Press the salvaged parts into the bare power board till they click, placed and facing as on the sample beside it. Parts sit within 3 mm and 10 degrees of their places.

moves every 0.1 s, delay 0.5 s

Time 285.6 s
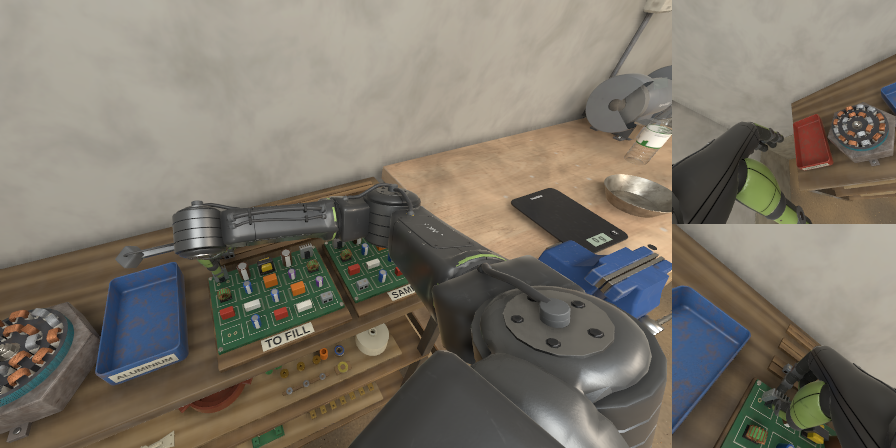C545 R442626344501600500459501591000t514536624i516556625m507545562r490543556l478541551e526587341 L362557248500600501567500425096t515512623i521394624m504394625r487393622l472396602e402519157 E458543

R497517509
R500505503501500501500
hold
hold
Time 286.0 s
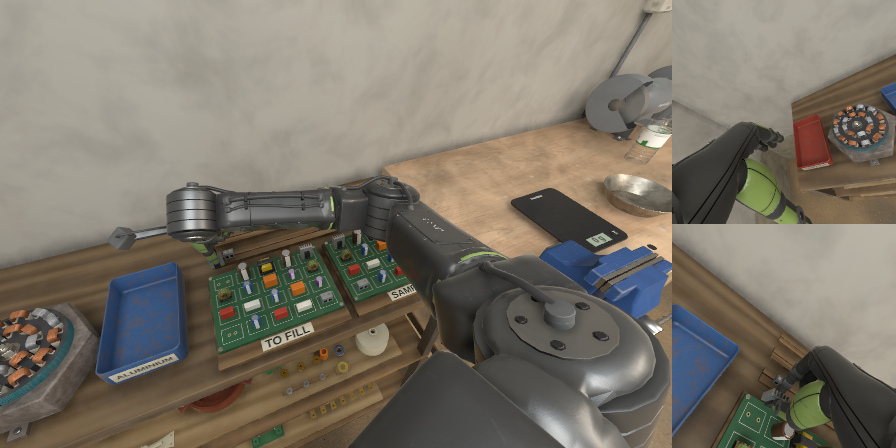C545 R439620349499600502460498592000t514536624i516556625m507545562r490543556l478541551e524583342 L362557248500600501567501425096t515512623i521394624m504394625r487393622l472396602e402519157 E458543

R502501500496503498500
R501503501492505495500
R501503501494503496500
R501502500498501499500
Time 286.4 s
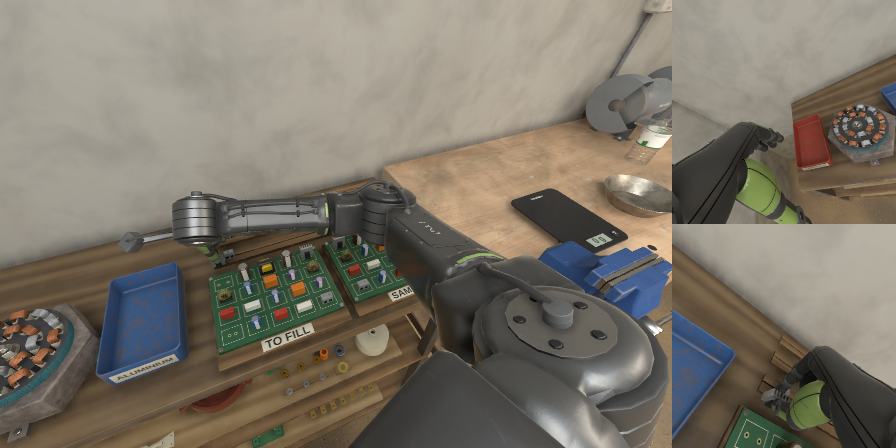C545 R437626354499600504461496592000t514536624i516556625m507545562r490543556l478541551e524585341 L362558248500600501567500425096t515512623i521394624m504394625r487393622l472396602e402519157 E458543

R502503500
R502503500
hold
hold
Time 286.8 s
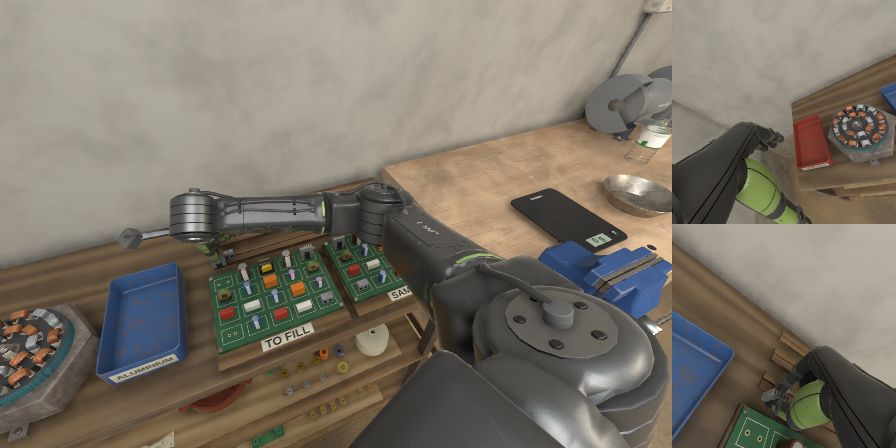C545 R437627354502600499465502594000t514536624i516556625m507545562r490543556l478541551e522585340 L362558248500600501567500425096t515512623i521394624m504394625r487393622l472396602e402519157 E458543

hold
R500500500499500500500t504524491i504479491m500500501r500500501
R500501500t506534483i507469483
R501503500499499499500t506535483i507468482
